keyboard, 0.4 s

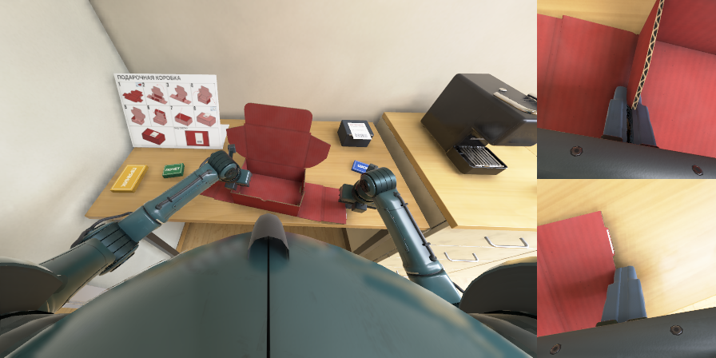R 282 551 315, 8 97 24, 97 -1 -25, 0. L -107 554 415, 10 92 38, 97 0 -24, 3. Base. Head 0 52. Camera 1372, 0 79 62, 100 0 0

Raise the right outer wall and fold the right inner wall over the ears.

R> a5 r18 w2 i3 q3 j11 L> x2
